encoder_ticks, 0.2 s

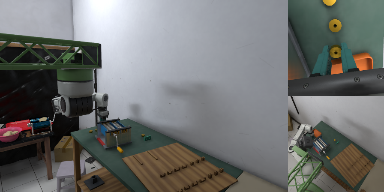R joints -85 75 85 71 -74 -89 25, 726 411 44, 0 0 -100, 17 98 0, 24. Torso joints 353. Base. Camera -2 -701 569, 72 67 -21, 69 -73 4
1083,2900,3015,2851,1204,1031,2332,24,353,0,0,2048

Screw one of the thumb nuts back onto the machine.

1090,2923,2988,2884,1191,990,2088,0,353,0,0,2048
